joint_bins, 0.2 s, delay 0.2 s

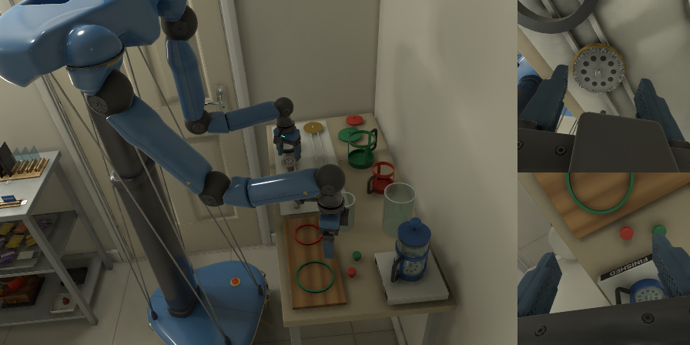R joints -2 30 77 0 -107 2, 607 -196 193, 0 0 -100, 0 100 0, 94. L joints 25 -9 103 -1 -93 44, 355 348 53, 1 2 -100, 94 -35 1, 71. Torso joints 845. Base. Camera 741 -1016 1136, -28 72 -63, 96 26 -12

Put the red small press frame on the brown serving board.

128 128 128 128 128 128 255 114 136 124 123 134 71 193 128 128 128 128
